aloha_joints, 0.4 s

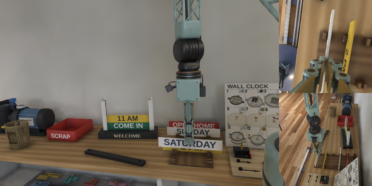R joints 51 38 143 5 -1 123, 330 -365 104, 0 0 -100, 3 -100 0, 4. Torso joints 219. Camera 258 482 463, 29 -94 -20, -96 -29 -5
[0.882, 0.659, 2.497, 0.092, -0.018, 2.140, 0.03, 0.219]

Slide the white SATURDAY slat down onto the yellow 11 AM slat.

[0.865, 0.560, 2.397, 0.049, 0.177, 2.175, 0.00, 0.219]
